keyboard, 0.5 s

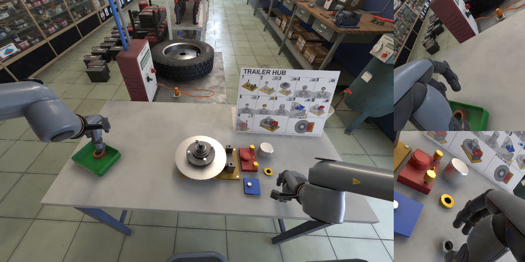R 299 572 220, 0 100 -1, 34 1 94, 37, tips 17 20 124, 26 73 125, 6 73 125, -13 40 66. L -320 443 350, 0 100 1, 29 1 -96, 29, tips 18 -16 108, 27 -78 109, 6 -44 75, -13 -40 66. Head -2 49. Camera 1480, 0 75 66, 100 0 0

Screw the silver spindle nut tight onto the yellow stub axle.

R> d1 f27 w1 q1
